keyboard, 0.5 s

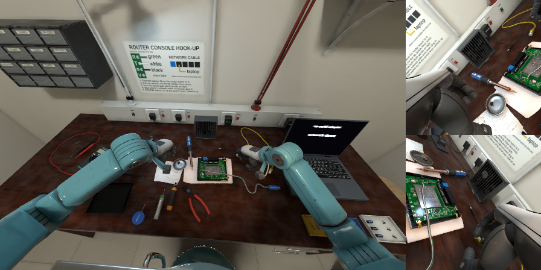R 188 535 328, -1 100 3, -47 -3 88, 13, tips 18 28 107, 18 67 108, 7 44 74. L -135 460 294, 0 100 0, -23 0 -97, 50, tips 15 -14 125, 21 -79 125, 4 -79 125. Base. Head 3 47. Camera 1343, 0 73 69, 100 0 0

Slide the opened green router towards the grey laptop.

R> a102 r15 w1 i2 e22 x1
